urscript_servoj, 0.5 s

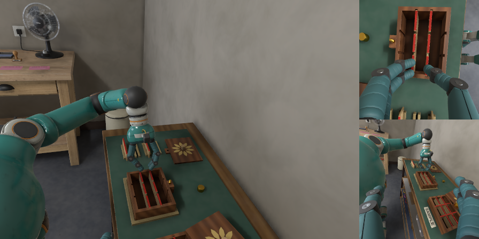R joints 29 68 77 144 -39 76 -100, 243 -207 1121, 36 89 -29, 92 -28 28, 126, tips 0 -75 146, 12 74 147, -12 74 147. L joints 93 71 -31 120 -78 96 -106, 453 142 952, 10 -34 -94, -99 -3 -10, 16, tips 0 17 146, 12 -15 147, -12 -16 147. Torso joints 346. Base. Camera 311 -433 1481, 34 80 -50, 94 -33 11
servoj([0.5081, 1.1941, 1.3411, 2.5091, -0.6890, 1.3217, -1.7497]) # right
rq_move(0) # right
set_thumb([0.000, -0.075, 0.146]) # right
set_index([0.012, 0.074, 0.147]) # right
set_middle([-0.012, 0.074, 0.147]) # right
servoj([1.6307, 1.2340, -0.5323, 2.0976, -1.3547, 1.6708, -1.8569]) # left
rq_move(223) # left
set_thumb([0.000, 0.017, 0.146]) # left
set_index([0.012, -0.015, 0.147]) # left
set_middle([-0.012, -0.016, 0.147]) # left
set_torso([0.346])
set_base([0.000, 0.000, 0.0000])

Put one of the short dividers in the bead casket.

servoj([1.4238, 1.4536, -0.3917, 1.9210, -1.2746, 1.6790, -2.2562]) # left
rq_move(226) # left
set_index([0.012, -0.016, 0.147]) # left
set_middle([-0.012, -0.015, 0.147]) # left
